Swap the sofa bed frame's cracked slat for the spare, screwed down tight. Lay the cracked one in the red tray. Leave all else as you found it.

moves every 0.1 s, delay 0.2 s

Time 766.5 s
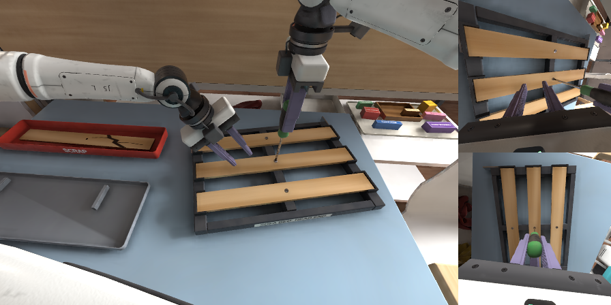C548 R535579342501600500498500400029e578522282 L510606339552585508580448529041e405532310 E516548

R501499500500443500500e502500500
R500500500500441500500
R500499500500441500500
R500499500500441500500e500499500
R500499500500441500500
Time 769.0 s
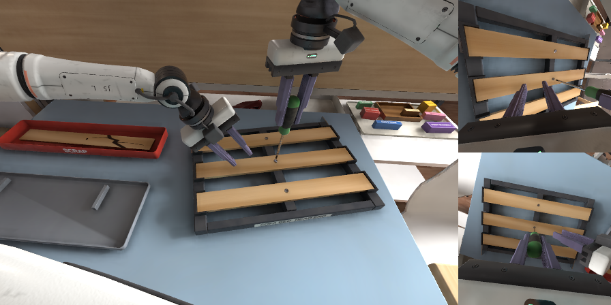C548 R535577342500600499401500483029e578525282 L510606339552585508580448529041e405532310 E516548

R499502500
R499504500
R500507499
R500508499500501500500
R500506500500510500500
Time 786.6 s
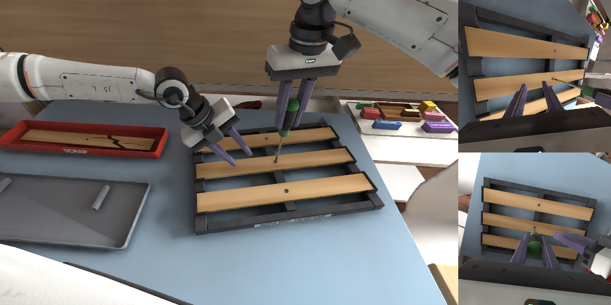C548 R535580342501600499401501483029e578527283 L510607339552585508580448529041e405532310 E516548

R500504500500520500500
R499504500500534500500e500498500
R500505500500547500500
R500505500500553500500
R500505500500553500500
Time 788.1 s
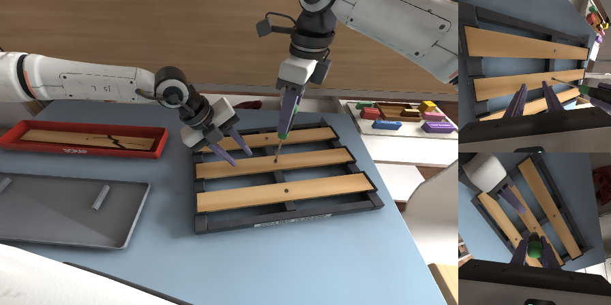C548 R535581342499600502570499572029e580527282 L510607339552585508580448529041e405532311 E516548

R500505500498554500500e498501500
R500505499499553500500e500500500
R500505498499553500500
R501505499499552501500
R500505499499542501500e500500500
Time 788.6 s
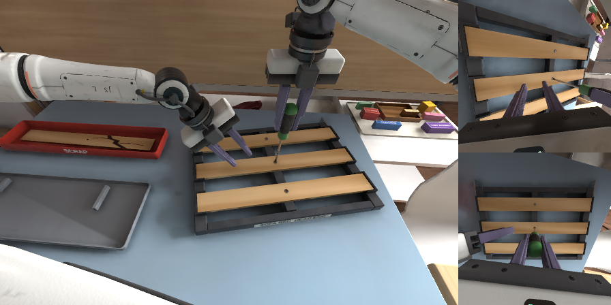C548 R535582342500600502598500480029e580528282 L510607339552585508580448529041e405532311 E516548

R500505499498532500500
R500505499498527500500
R500505499499525501500
R500505499499519501500
R500505499499513501500
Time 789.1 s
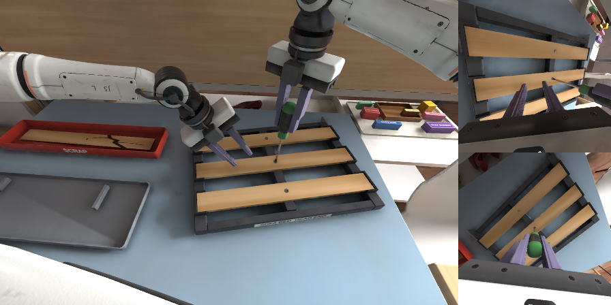C548 R535581342501600502568501427029e580527282 L510606339552585508580448529041e405532310 E516548

R500505499499510500500
R500505499499510501500
R500505499499510501500
R500505499499511501500
R499505499499517500500
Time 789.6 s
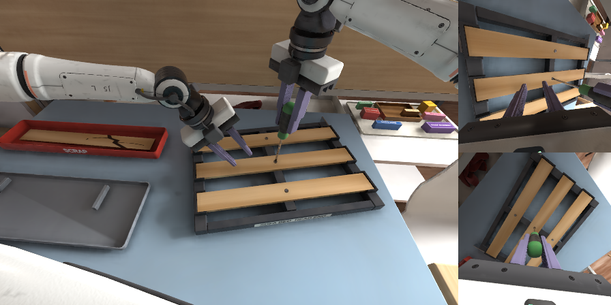C548 R535581342501600502553501415029e580527282 L510606339552585508580448529041e405532310 E516548

R499505500498522500500
R500505500498516501500e499500500
R500505499499507501500
hold
hold
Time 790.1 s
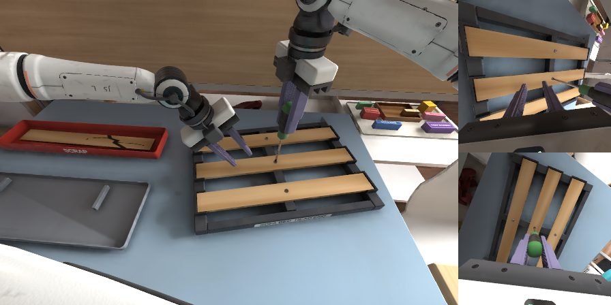C548 R535581342501600501531501405029e579527282 L510607339552585508580448529041e405532310 E516548

R500506500499508501500
R500506499499513501500
R500506499499516501500
R500506500499517501500
R500506500499518501500
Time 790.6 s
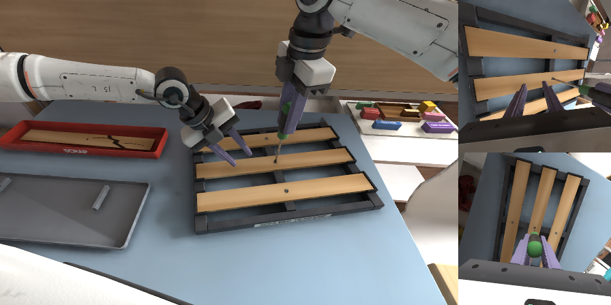C548 R535581342501600501518501402029e579527282 L510607339552585508580448529041e405532311 E516548

R500506500499518500500
R500506500499518500500
R501506500499518501500
R501506500499513501500
hold
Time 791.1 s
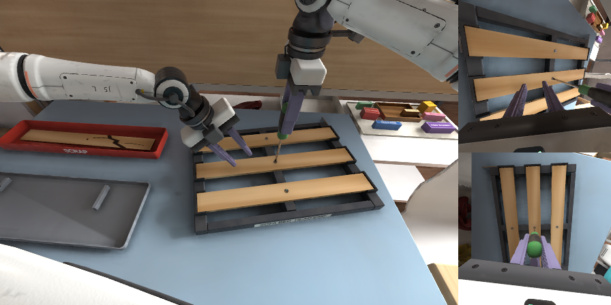C548 R535581342501600501490501400029e579527282 L510607339552585508580448529041e405532311 E516548

hold
R500504500499498500500 L496493501495498500500
R500501500499494500500 L490483501490495499503
R500497499500494500500 L483469500482492498500
R500494499500496500500 L476457499474489498505
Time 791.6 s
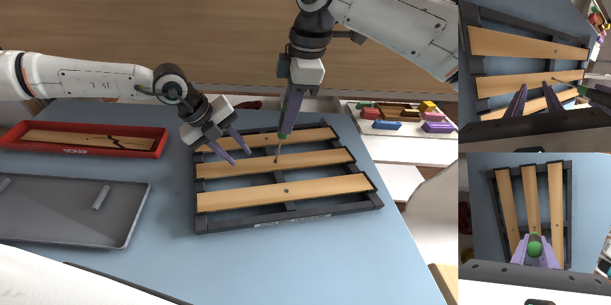C548 R535581342500600500491500400029e579527282 L507603339553585504579450536041e403532309 E516548

R500489499e497490500 L473448498470487499500
R500486500 L472444498468487501503
R500483500500499500500 L472445498468488502500e503485500
R498482499501498501500 L475449498471490503500
R487485495505490505500 L481462499478492503500
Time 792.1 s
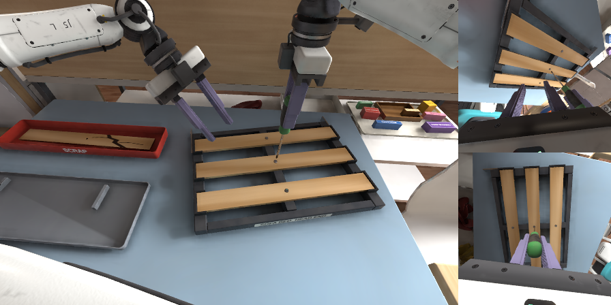C548 R535575342500600500495500400029e578523282 L493576338556578471565480573049e400526307 E516548

R475490491510480511500 L488476499486495502500
R466497488516472514500 L494489499493498501500
R460502485520468516500
R457504483523466515500
R457503483525467513500
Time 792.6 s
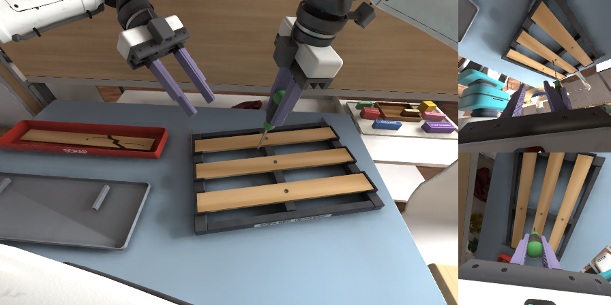C548 R521571337477595520531526409029e592528277 L487564338557571458559500581049e402524308 E516548

R461502484525472510500
R467501486523478508500
R477501490517485505500e510516492
R486501494510491503500e506508495
R494501498504496501500e503503498
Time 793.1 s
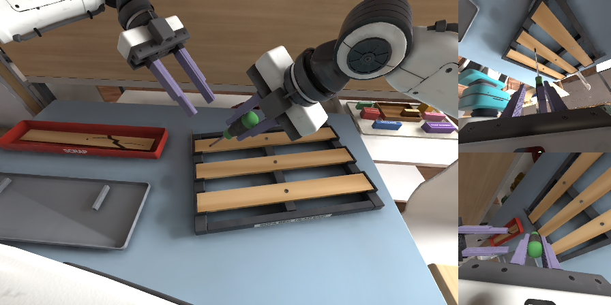C548 R502572329448576540558565451029e602542271 L487564338557571458559500581049e402524308 E516548

Re500501500
R500500500500500500500
hold
hold
hold
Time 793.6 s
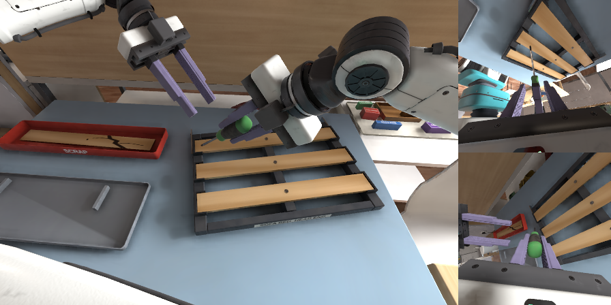C548 R500573328446574541559567456029e603543271 L487564338557571458559500581049e402524308 E516548

L508509495
L516518489
L521524484
L522526483
L518522487
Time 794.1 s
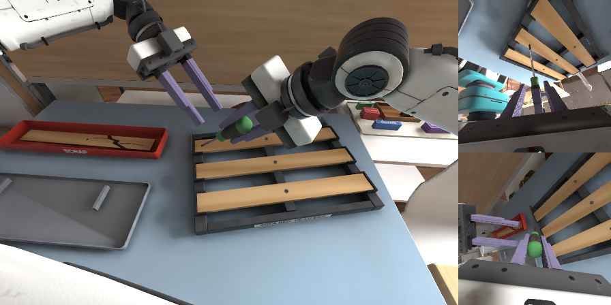C548 R500573328446574541559567456029e603543271 L493571334557571458559500581049e402526308 E516548

L513515491
L507508495
hold
hold
L499500500500500500460
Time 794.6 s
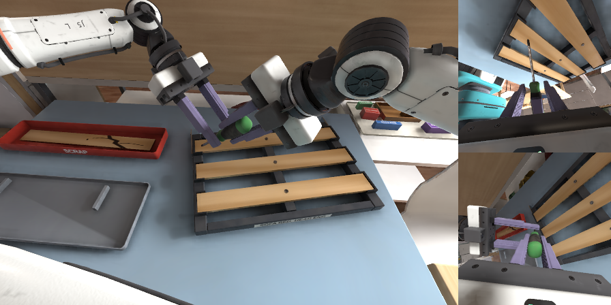C548 R500573328446574541559567456029e603543271 L499578329557571458559500581049e403528309 E516548

L500500500500500500460
L500500500500500500460
hold
L500500500500500500463
hold
hold
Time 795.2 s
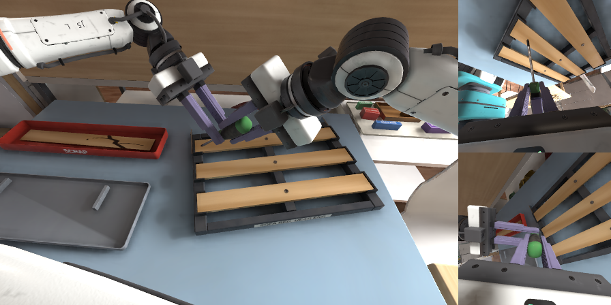C548 R500573328446574540559567456029e603543271 L499578329557571458559500581027e403528309 E516548

hold
hold
hold
R500500500500500500526
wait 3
L500499501
hold
R503496498
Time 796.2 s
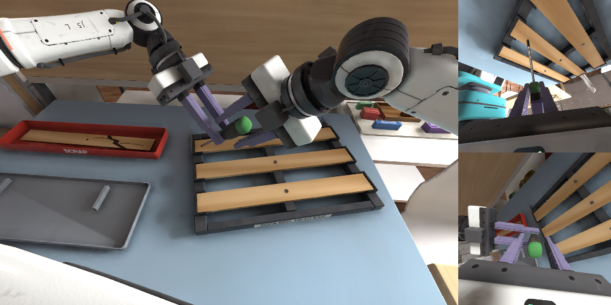C548 R500573328446574540559567456055e603543271 L499578329557571458559500581027e403528309 E516548

R508489494
R515479489
R523469484
R530467477
R535471471
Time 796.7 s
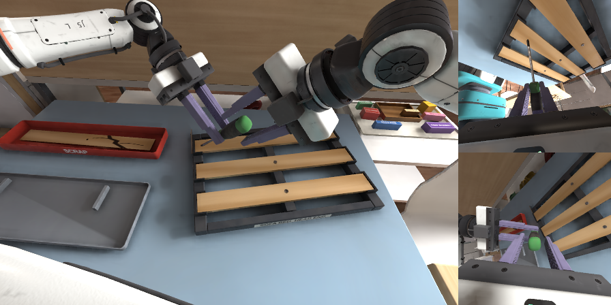C548 R507564324446574541559568456055e608539267 L499578329557571458559500581027e403528309 E516548

R540478466e533491464 L497501498502502500500e500499500
R543485463e535496456 L491502497505505499500
R539492466e530499456 L480504494510510498500
R527496475e520501467 L467506491516516497500
R515498485 L459509489519521496500
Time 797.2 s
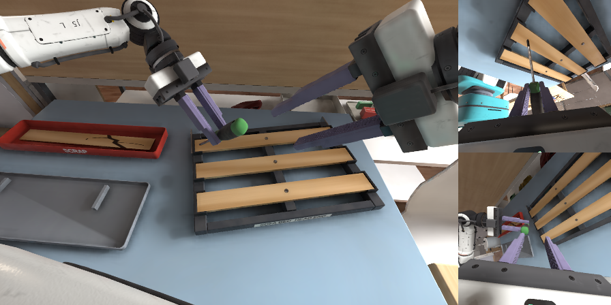C548 R528553306446573541559568456055e624535247 L494579328555573460565493575027e400528307 E516548

L455510488520524496500
L454510488521526497500
L454510487520527497500
L454510487519527498500
L454509487518528499500
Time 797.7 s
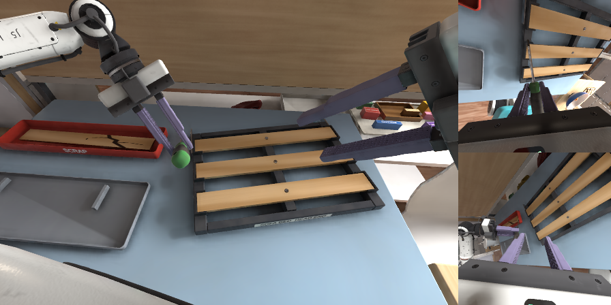C548 R532552302446574540559567456055e627535242 L470584321544584468589465531027e384530294 E516548

L454509487517528499500
L455509488517529499500
L454510488516530500500
L454510487515530501500
L454509487514530502500
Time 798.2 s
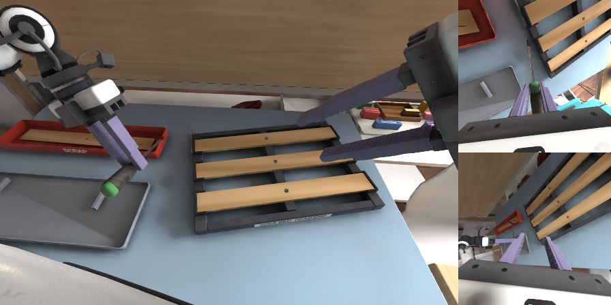C548 R532552302446574540559567456055e627535242 L445589315531592478588463469027e372534276 E516548

L454509488513530503500
L454509488512531503500
Re501500500 L454508488512532503500e492509462
L454508488511532504500e494511460
L454509487510532505500e497509462
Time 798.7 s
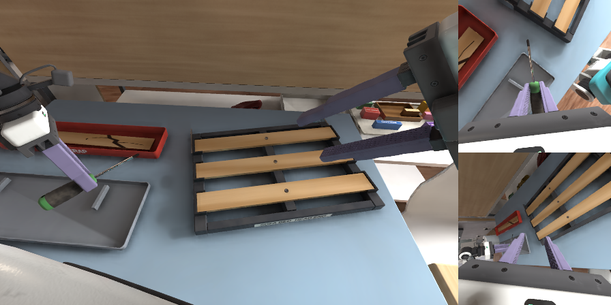C548 R532552302446574540559567456055e627535242 L419594308517598488555481419027e365538255 E516548

L455509488508531506500e498508461
L456510488507530507500e501508464
L463514490506527506500e503506469
L472520492504521505500
L482527496502513503500
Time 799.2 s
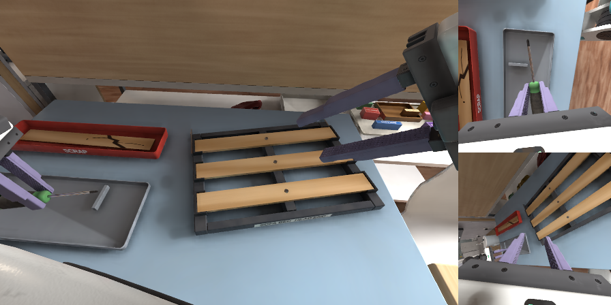C548 R532552302446574540559567456055e627535242 L396601301503600498503498400027e364543234 E516548

L492534498501506502500
L498533499e500501496
L500526500
L500516501
L500506500
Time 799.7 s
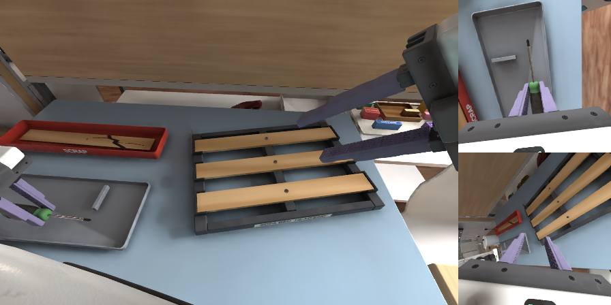C548 R532552302446574540559567456055e627535242 L391616300500600500491500400027e365543230 E516548

hold
hold
hold
L500501500
L500503500
L500505500
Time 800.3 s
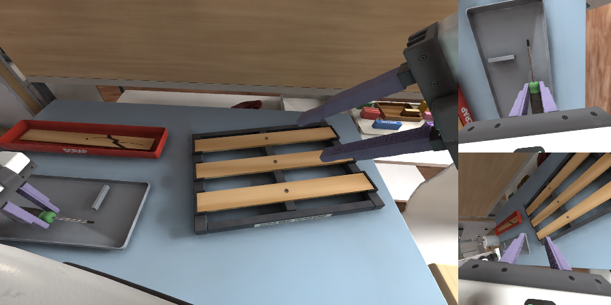C548 R532552302446574540559567456055e627535242 L391618300500600500491500400027e365542230 E516548

L500506500
L500506500
L500505500
L500505500
L500504500
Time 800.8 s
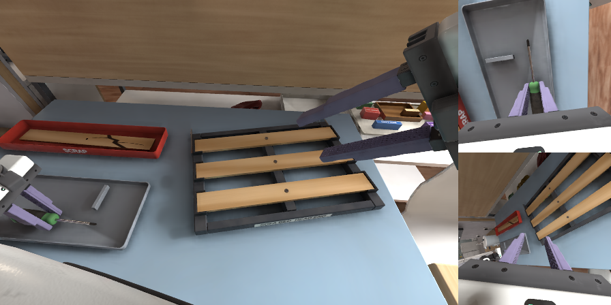C548 R532552302446574540559567456055e627535242 L391621300500600500491500400027e365542231 E516548

hold
hold
hold
L501500500500500500514
hold
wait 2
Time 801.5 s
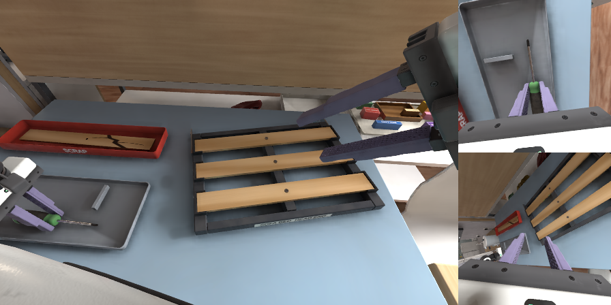C548 R532552302446574540559567456055e627535242 L391622300500600500491500400027e364542231 E516548

hold
hold
L499494500
L499485500
L500471500e501505496
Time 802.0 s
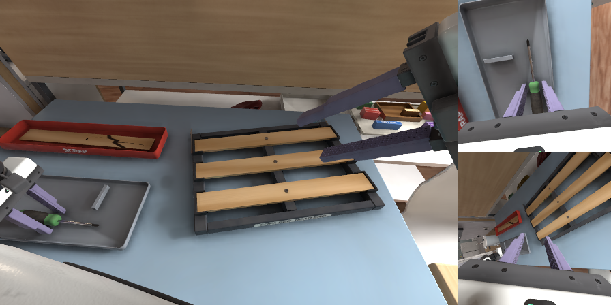C548 R532552302446574540559567456055e627535242 L391622300500600500491500400041e365542231 E516548

L500456500
L501447500
L500445499
L500452500e498490508
L500465500e498485506
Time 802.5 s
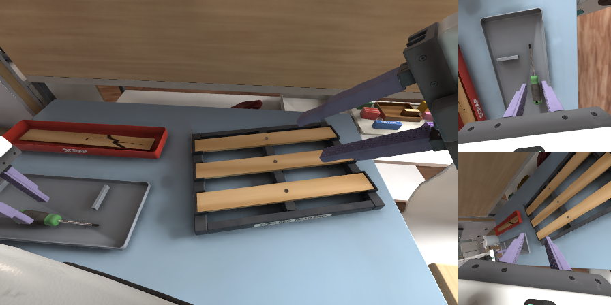C548 R532552302446574540559567456055e627535242 L391601300500600501491501400041e365542230 E516548

L500479500e499490505
Le499495501
hold
L500500500
hold
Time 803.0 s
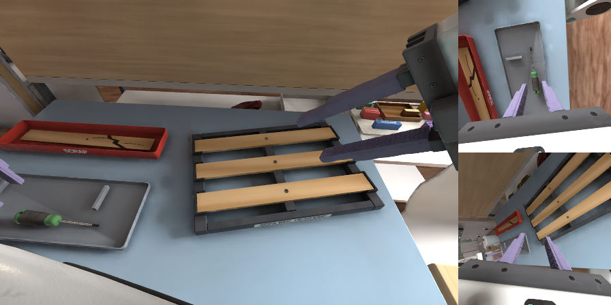C548 R532552302446574540559567456055e627535242 L391588300500600500491500400041e364538232 E516548

hold
hold
hold
hold
hold
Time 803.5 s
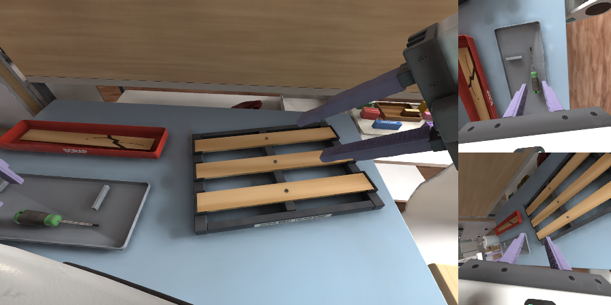C548 R532552302446574540559567456055e627535242 L391587300500600500491500400041e364538232 E516548

hold
hold
hold
hold
hold
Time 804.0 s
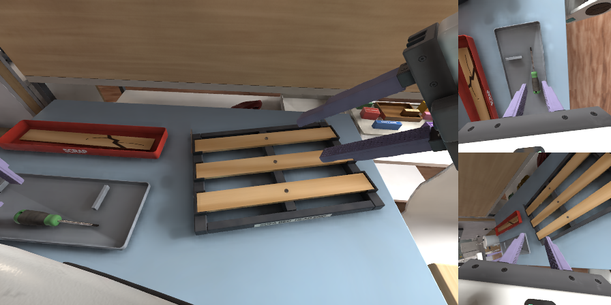C548 R532552302446574540559567456055e627535242 L391587300500600500491500400041e364538232 E516548

done
